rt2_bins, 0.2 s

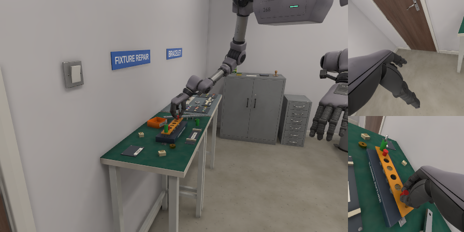R 312 -413 73, 6 -1 -100, 96 -26 6, 8, tips 15 35 124, 21 58 125, 5 57 126, -11 41 61, -27 38 55. L 381 348 241, 0 0 -100, -100 0 0, 96, tips 15 12 123, 26 -105 124, 5 -106 125, -16 -106 122, -40 -102 103. Base. Camera 1115 560 476, -59 -75 -30, -78 62 1

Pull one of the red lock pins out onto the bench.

0 128 128 137 128 128 128 255 128 132 126 128 126 127 128 126 127 128 128 127 128 128 127 128 128 128 128 128 128 0 128 128 128 128 128 128 128 128 128 128 128 128 128 128 128 128 128 128
